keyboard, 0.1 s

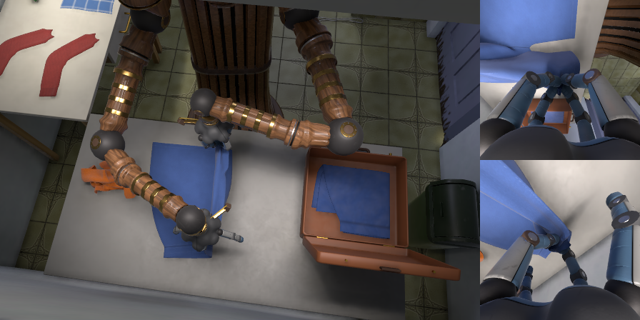R -142 1307 186, 7 100 -1, -13 0 -99, 1, tips 0 -15 178, 115 0 177, 0 6 179, -116 0 177. L -98 1239 519, 10 99 -1, -61 7 79, 11, tips 0 16 176, 10 0 173, 2 -14 174, -13 1 174. Base. Camera 1477, -2 94 34, 100 2 0

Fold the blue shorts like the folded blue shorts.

R> x1 L> x11
